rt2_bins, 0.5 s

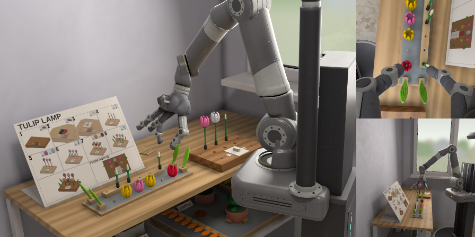R 488 -59 946, 18 35 -92, 95 -31 7, 44, tips 0 -35 176, 30 124 158, 0 32 179, -30 124 157. Base. Camera -342 1381 1608, 45 -83 -33, -89 -46 -6

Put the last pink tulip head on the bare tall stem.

0 147 217 104 136 126 82 182 128 128 128 128 127 128 128 128 128 128 128 128 128 128 128
